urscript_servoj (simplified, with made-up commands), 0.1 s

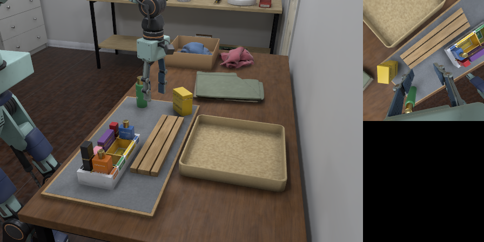R joints -29 46 -29 85 24 56 18, 589 96 942, 0 0 -100, -41 -91 1, 65. Torso joints 385. Camera 866 -873 1420, -16 85 -51, 98 20 2
servoj([-0.5010, 0.7959, -0.5044, 1.4752, 0.4231, 0.9839, 0.3061])
rq_move(136)
set_torso([0.385])

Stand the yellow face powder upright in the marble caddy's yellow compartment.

servoj([-0.5728, 0.9022, -0.5464, 1.2934, 0.4774, 1.0795, 0.5560])
